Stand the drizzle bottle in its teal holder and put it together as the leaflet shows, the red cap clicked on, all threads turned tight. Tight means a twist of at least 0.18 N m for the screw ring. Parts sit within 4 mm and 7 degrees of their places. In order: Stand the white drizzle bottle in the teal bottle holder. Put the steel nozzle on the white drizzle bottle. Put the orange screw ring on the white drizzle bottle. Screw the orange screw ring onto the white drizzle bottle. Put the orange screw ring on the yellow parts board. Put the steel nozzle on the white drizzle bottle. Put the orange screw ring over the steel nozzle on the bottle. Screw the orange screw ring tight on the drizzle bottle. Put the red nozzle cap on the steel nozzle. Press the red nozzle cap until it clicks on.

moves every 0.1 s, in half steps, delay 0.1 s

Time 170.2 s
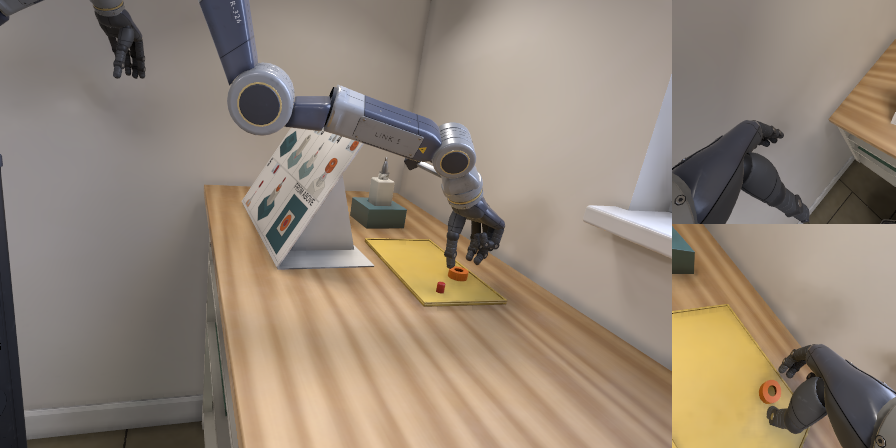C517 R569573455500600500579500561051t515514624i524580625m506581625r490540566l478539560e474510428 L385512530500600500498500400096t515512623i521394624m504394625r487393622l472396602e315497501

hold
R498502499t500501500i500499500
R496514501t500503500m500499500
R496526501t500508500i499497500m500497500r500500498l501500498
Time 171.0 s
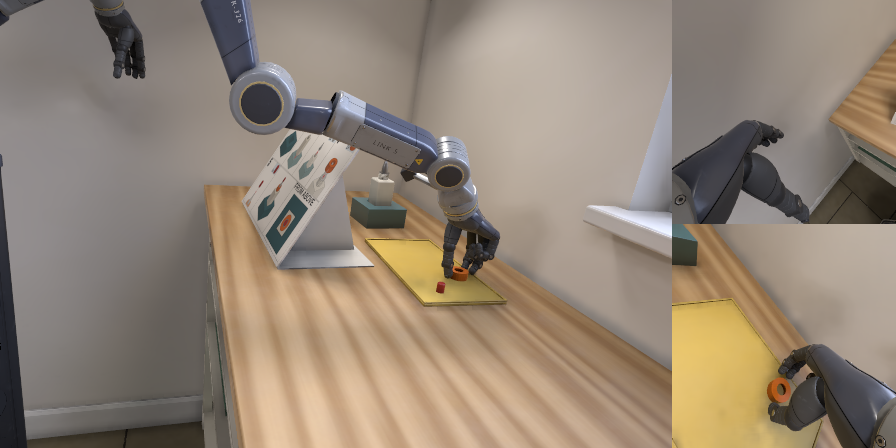C517 R568579455500600500579500561044t516519624i524577625m506578625r490540565l479539559e475510428 L385512530500600500498500400096t515512623i521394624m504394625r487393622l472396602e315497501

Ri500501500
Rt500503500i500496500m500496500
hold
Rt500504500i500496500m500496500
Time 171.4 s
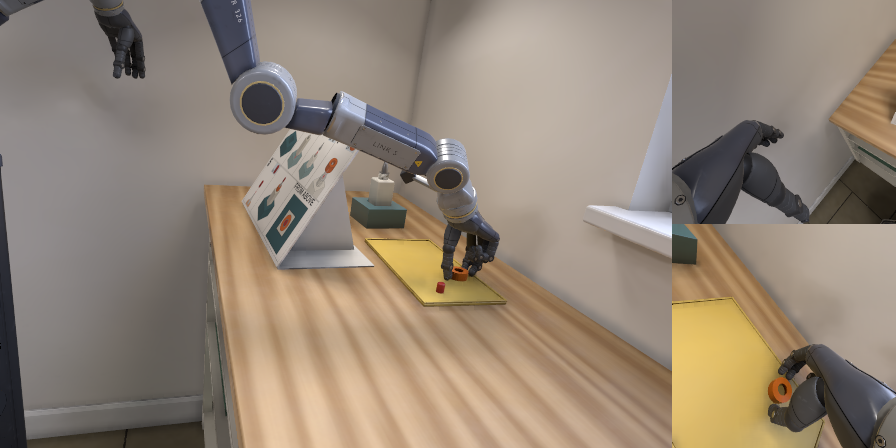C517 R568580456500600500579500561044t515517624i524576625m506576625r490540566l479539560e475510428 L385512530500600500498500400096t515512623i521394624m504394625r487393622l472396602e315497501

Rt500504500i500496500m500496500
Ri500496500m500496500
Rt500504500i500496500m500496500
Rt500504500i500496500m500496500
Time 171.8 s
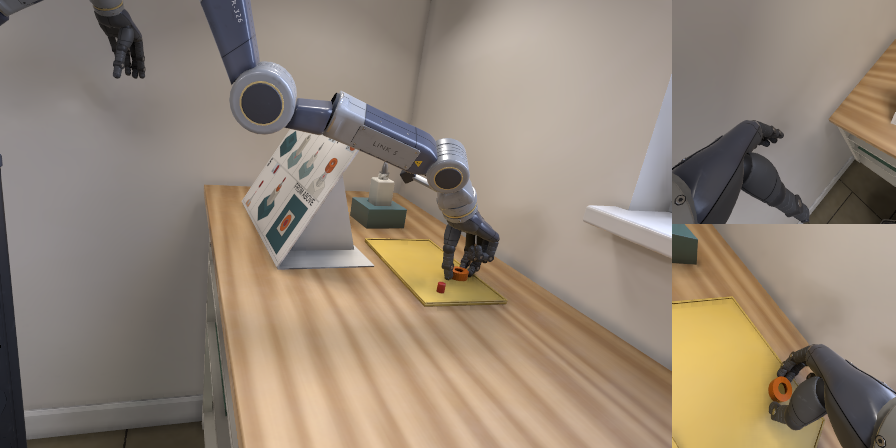C517 R568580455500600500579500561034t515521624i524570625m506570625r490540566l479539560e475510428 L385512530500600500498500400096t515512623i521394624m504394625r487393622l472396602e315497501

Rt500504500i500496500m500496500
Rt500501500i500501500m501500500
Rt501505499i500499499m500499499l500500499
Rt501510498i499496499m500497499r500500497l501500497
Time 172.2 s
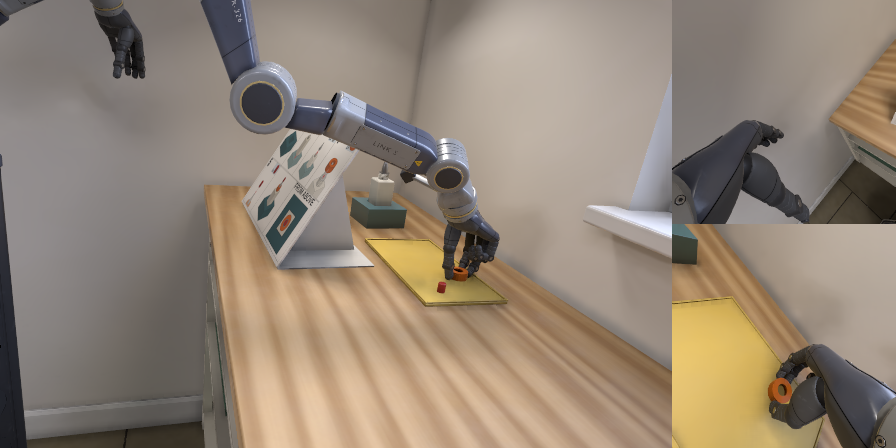C517 R568580455500600500579500561032t515521624i524568625m506568625r490540566l479539560e475510428 L385512530500600500498500400096t515512623i521394624m504394625r487393622l472396602e315497501

Rt501513497i499494499m500494498
Rr500500497l501501497
Rt501512498i499494499m500494498r500500497l501500497
Rl500500498
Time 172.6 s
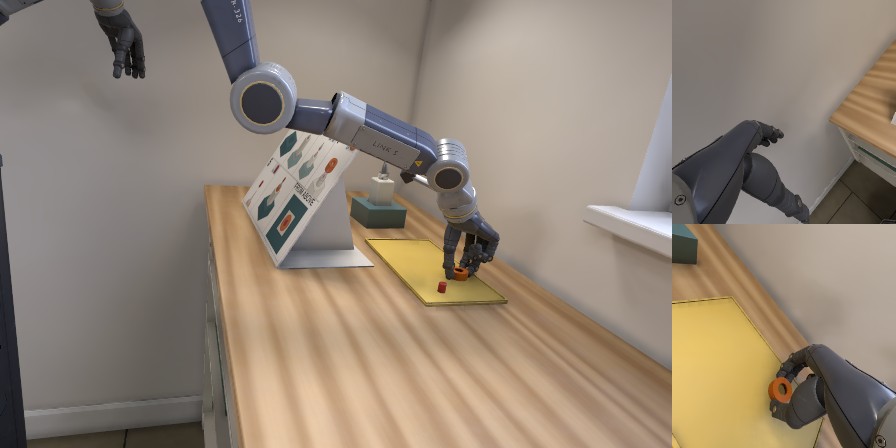C517 R568580455500600500579500561029t515523624i523568625m507568625r490540563l479539557e475510428 L385512530500600500498500400096t515512623i521394624m504394625r487393622l472396602e315497501

Rr500500497l500500498
Rr500501497l500500498
R499498498
R498478499r500501498l500501498
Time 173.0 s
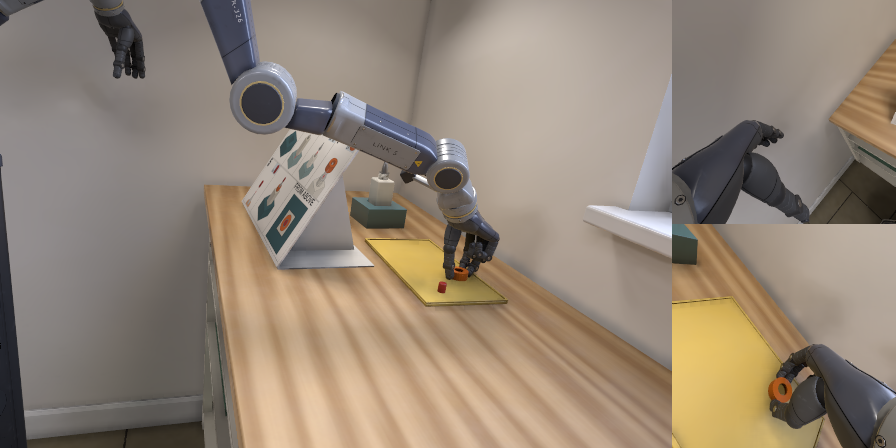C517 R568580455500600500579500561029t515523624i523567625m507568625r490540559l479539553e475510428 L385512530500600500498500400096t515512623i521394624m504394625r487393622l472396602e315497501

R498454501
R496434509500494500500
R491426520500490500500r500501499l500501499
R482426539500482500500
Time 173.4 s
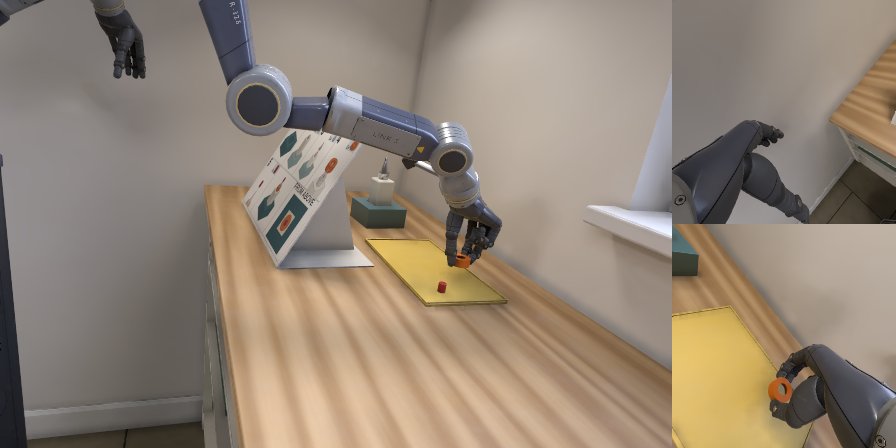C517 R568571456500600500578500562029t515523624i523568625m507568625r490541557l478540552e473511428 L385512530500600500498500400096t515512623i521394624m504394625r487393622l472396602e315497501

R475430557500472500500
R471440573500468500500r499501499
R467450580500468500500
R466456584502470501500
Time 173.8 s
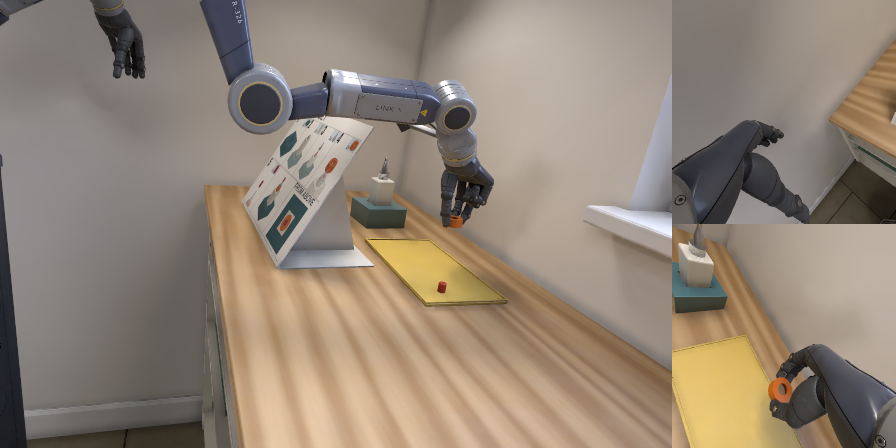C517 R563556469501600500565500576029t515523624i523568625m507568625r490542556l478541551e473510431 L385512530500600500498500400096t515512623i521394624m504394625r487393622l472396602e315497501

R466456584501470502500
R464456584499468502500
R466456584500468500500
R466458584502468501500
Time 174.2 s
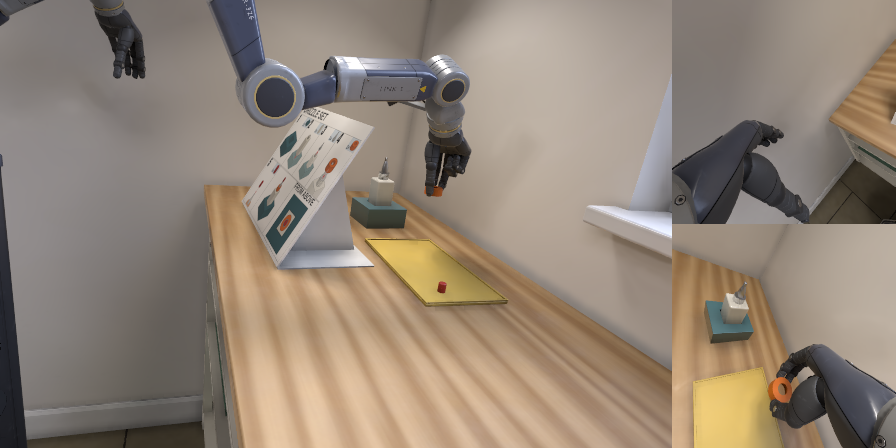C517 R555547488500600500545500589029t515523624i523568625m507568625r490542556l478541551e476508435 L385512530500600500498500400096t515512623i521394624m504394625r487393622l472396602e315497501

R466458584502468501500
R464458584500470500500
R464458582500470500500
R466456584502468501500
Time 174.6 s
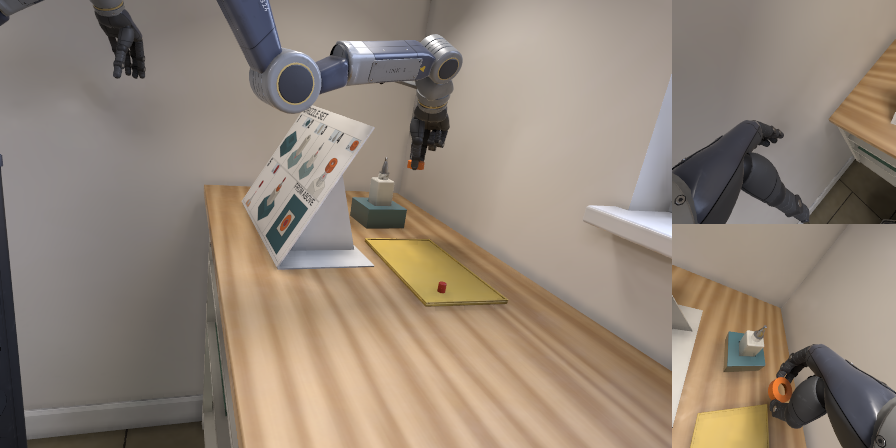C517 R548538507500600499523501597029t515523624i523568625m507568625r490542556l478541551e481502443 L385512530500600500498500400096t515512623i521394624m504394625r487393622l472396602e315497501

R466458584502468501500
R465466580500470500500
R468478574500474500500
R475504557502480501500
